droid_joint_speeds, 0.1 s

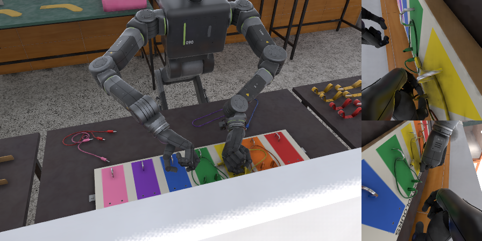R joints 82 42 -69 67 90 -40 -77, 736 -255 86, 69 -15 -71, 22 98 0, 13, tips 18 27 106, 18 67 108, 7 44 74, -10 40 66, -22 39 59. L joints 84 4 -90 58 19 -41 2, 741 -42 32, 76 36 -55, -42 91 1, 0, tips 16 -36 106, 18 -56 109, 7 -45 63, -10 -43 56, -22 -42 51. Torso joints 192. Base. Camera 1251 -389 748, -74 19 -65, 26 96 -1

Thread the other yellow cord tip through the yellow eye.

[0.00, 0.01, 0.00, 0.02, 0.00, 0.00, 0.01, 0.87, 0.000, 0.000, 0.000, 0.000, 0.000, 0.000, 0.000, 0.000, 0.000, 0.000, 0.000, 0.000, 0.000, 0.000, 0.000, 0.05, 0.01, 0.02, 0.06, 0.06, -0.07, -0.04, 1.00, 0.000, 0.000, 0.000, 0.000, 0.000, 0.000, 0.000, 0.000, 0.000, 0.000, 0.000, 0.000, 0.000, 0.000, 0.000, 0.000, 0.000, 0.000, 0.00]
